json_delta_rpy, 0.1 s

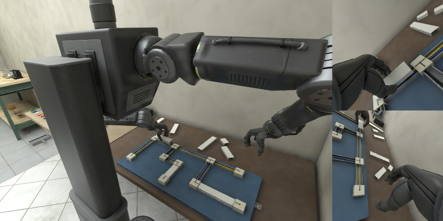R 358 -398 139, 0 0 -100, 64 77 0, 50, tips 13 8 104, 20 71 105, 5 71 106, -8 34 56, -18 33 50. L 338 50 44, 12 -1 -99, -99 4 -12, 24, tips 13 -20 104, 19 -57 105, 5 -57 105, -9 -35 47, -18 -35 42. Base. Camera -282 -465 580, 72 56 -42, 60 -80 -5

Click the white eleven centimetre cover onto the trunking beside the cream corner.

{"left": {"position": {"x": 0.0, "y": -0.2, "z": -0.3}, "grip": 0.11}}
